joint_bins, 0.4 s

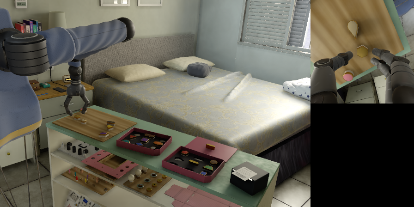R joints 96 1 -116 94 -64 4 42, 675 168 59, 0 0 -100, -78 63 0, 52, tips 0 -38 177, 15 37 178, -15 36 178. Torso joints 779. Base. Camera -597 -1172 798, 80 49 -35, 53 -84 5

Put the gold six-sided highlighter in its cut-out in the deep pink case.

123 128 126 126 130 124 126 59 128 132 128 128 124 128 128 124 128 128 128 128 128
